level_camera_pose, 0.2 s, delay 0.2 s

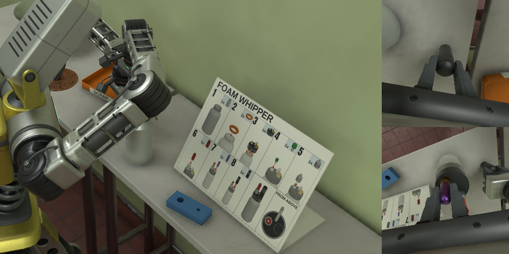R -101 1029 1428, 0 100 0, -58 0 82, 17. L -145 1194 1571, 0 100 0, -52 0 85, 28. Base. Camera 1262, 3 62 78, 100 -5 0
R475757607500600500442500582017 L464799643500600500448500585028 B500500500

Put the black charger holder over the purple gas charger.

R475757607500600500442500582032 L464799643500600500448500586020
